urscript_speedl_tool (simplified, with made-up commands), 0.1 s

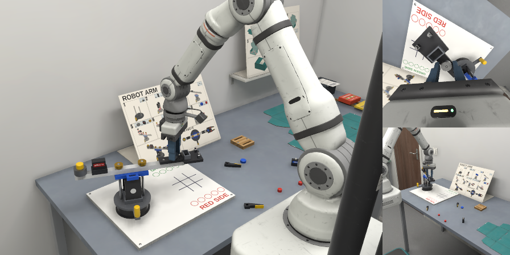R -38 629 1053, -1 100 -1, -32 -1 -95, 31. Base. Camera 827, 1 45 89, 100 -2 0

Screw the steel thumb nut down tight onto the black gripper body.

speedl(in_tool([0.001, 0.003, -0.031, -0.03, 0.02, -1.84]), a=5)
rq_move(182)
set_base([0.000, 0.000, 0.00])
